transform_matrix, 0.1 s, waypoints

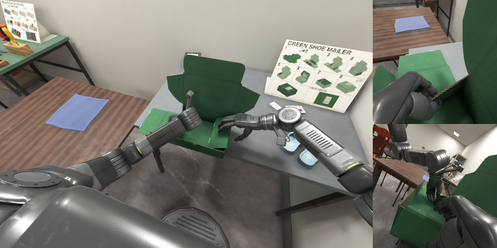R 473 -19 87, -12 40 -91, 2 91 41, 71, tips 15 8 124, 21 93 125, 4 95 125, -13 92 122, -27 91 109. L 502 213 37, 53 -14 -83, 10 -97 23, 0, tips 18 -43 123, 20 -56 125, 2 -55 125, -12 -46 119, -28 -53 109. Base. Head 20 51. Camera 71 25 626, 57 22 -79, 35 -94 -1
right matrix: -0.992 0.019 -0.122 0.473 -0.032 0.914 0.404 -0.019 0.119 0.405 -0.906 0.087; gripper: 0.071; thumb: 0.015 0.008 0.124; index: 0.021 0.093 0.125; middle: 0.004 0.095 0.125; ring: -0.013 0.092 0.122; little: -0.027 0.091 0.109
left matrix: 0.840 0.096 0.534 0.502 0.201 -0.969 -0.142 0.213 0.504 0.226 -0.834 0.037; gripper: 0.000; thumb: 0.018 -0.043 0.123; index: 0.020 -0.056 0.125; middle: 0.002 -0.055 0.125; ring: -0.012 -0.046 0.119; little: -0.028 -0.053 0.109
base: 0.000 0.000 0.000
head: 0.358 0.888

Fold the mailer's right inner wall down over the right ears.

right matrix: -0.992 0.014 -0.128 0.473 -0.045 0.896 0.441 -0.033 0.121 0.443 -0.888 0.097; gripper: 0.066; thumb: 0.015 0.007 0.125; index: 0.021 0.088 0.125; middle: 0.004 0.088 0.125; ring: -0.013 0.087 0.122; little: -0.028 0.091 0.109
left matrix: 0.852 0.093 0.516 0.500 0.200 -0.967 -0.157 0.213 0.484 0.237 -0.842 0.025; thumb: 0.021 -0.080 0.100; index: 0.020 -0.034 0.114; middle: 0.005 -0.043 0.119
head: 0.360 0.886
